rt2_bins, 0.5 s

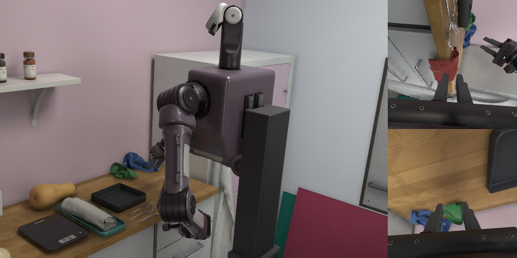R 535 -162 1000, 53 2 -85, 13 99 10, 33. L 251 -25 912, 80 -57 -21, 17 -12 98, 14. Base. Camera -739 1156 1708, 60 -75 -27, -77 -64 6

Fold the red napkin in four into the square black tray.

0 98 138 119 166 157 81 178 128 128 128 128 128 128 223 128 128 128
